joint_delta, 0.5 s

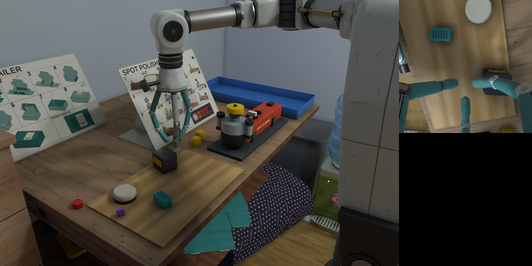R joints 92 42 -95 97 -91 85 -85, 522 -136 891, 0 0 -100, 76 -65 0, 26, tips 0 -20 199, 17 9 199, -17 10 199. Torso joints 336. Base. Camera -3 468 1297, 53 -73 -44, -81 -59 0

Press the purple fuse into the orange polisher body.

R475319490405486476453501t500500500i500501500m500501500 B500500500
